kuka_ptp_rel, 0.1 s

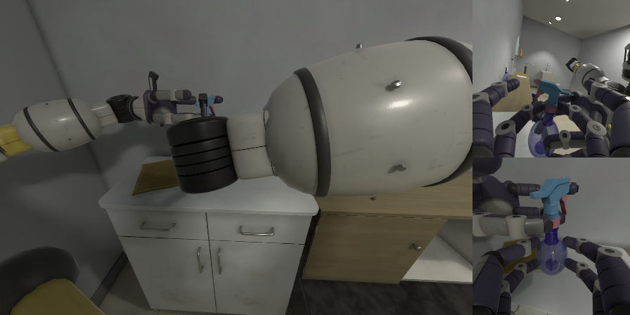R joints 125 -5 -92 109 -133 69 8, 585 358 214, 76 55 -35, 59 -81 0, 51, tips 29 -38 234, 29 39 234, -29 45 234, -29 -44 234. L joints -43 99 56 106 9 60 -160, 595 368 327, 11 -99 7, -98 -9 20, 152, tips 30 90 234, 29 -88 234, -29 -26 233, -29 26 233. Torso joints 402. Camera 164 41 431, 80 40 -45, 45 -89 0

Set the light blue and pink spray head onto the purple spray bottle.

R: GRIP(36.4)
L: PTP_REL {A1 0.14, A2 0.06, A3 0.01, A4 -0.02, A5 0.01, A6 -0.04, A7 0.14}
L: GRIP(152.0)
